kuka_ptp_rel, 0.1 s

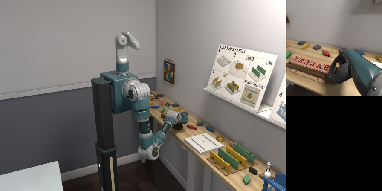R joints -3 15 -19 119 14 -52 46, 489 -13 65, 23 58 -78, 97 -17 16, 23, tips 16 19 124, 15 69 125, 6 45 62, -10 43 56, -22 42 51. Torso joints 779. Base. Camera -573 -1225 882, 49 79 -36, 84 -54 -2

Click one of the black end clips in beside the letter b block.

PTP_REL {A1 -0.13, A2 0.01, A3 0.00, A4 -0.03, A5 -0.03, A6 0.15, A7 -0.02}
GRIP(7.7)
